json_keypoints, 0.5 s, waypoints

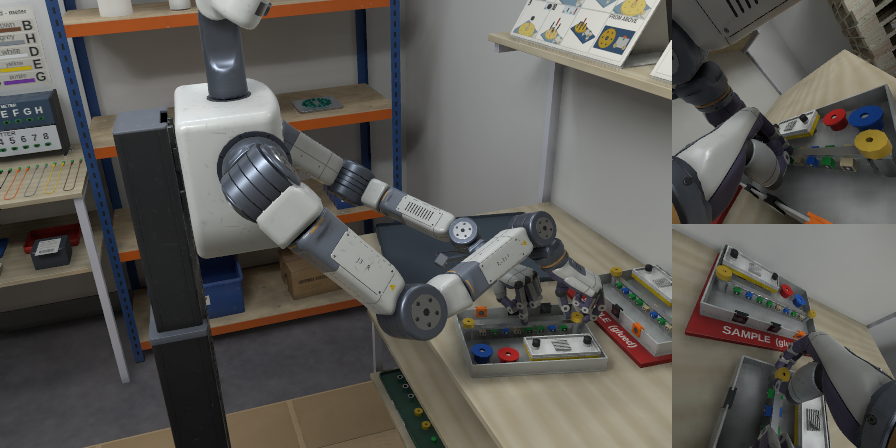R 686 -195 50, 0 0 -100, 89 -46 0, 15, tips 15 32 124, 23 59 125, 7 65 126, -10 43 56, -22 42 51. L 582 -173 45, 18 -49 -85, -31 80 -52, 0, tips 21 -44 81, 18 -46 124, 6 -43 75, -10 -40 66, -22 -38 60. Base. Camera -9 -1138 814, 19 88 -44, 97 -23 -6
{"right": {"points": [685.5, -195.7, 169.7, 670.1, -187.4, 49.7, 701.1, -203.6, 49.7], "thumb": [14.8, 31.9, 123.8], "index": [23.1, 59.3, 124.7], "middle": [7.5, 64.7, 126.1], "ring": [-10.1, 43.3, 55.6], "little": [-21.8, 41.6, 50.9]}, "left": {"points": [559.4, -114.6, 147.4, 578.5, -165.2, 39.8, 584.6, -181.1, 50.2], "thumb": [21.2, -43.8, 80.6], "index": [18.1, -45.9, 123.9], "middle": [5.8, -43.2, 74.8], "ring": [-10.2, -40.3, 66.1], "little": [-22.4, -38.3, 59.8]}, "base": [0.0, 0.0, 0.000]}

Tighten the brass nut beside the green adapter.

{"right": {"points": [685.7, -198.8, 168.7, 677.1, -193.6, 48.7, 695.1, -203.3, 48.7], "thumb": [20.5, 50.2, 117.1], "index": [22.0, 51.8, 122.1], "middle": [5.5, 48.8, 118.2], "ring": [-10.2, 43.6, 55.3], "little": [-21.4, 41.6, 50.9]}, "left": {"points": [559.1, -114.4, 134.6, 577.5, -162.8, 25.8, 583.7, -178.9, 35.9], "thumb": [21.2, -43.8, 80.7], "index": [19.6, -35.3, 118.6], "middle": [5.7, -43.2, 74.8], "ring": [-9.9, -40.4, 66.4], "little": [-22.1, -38.4, 60.4]}}
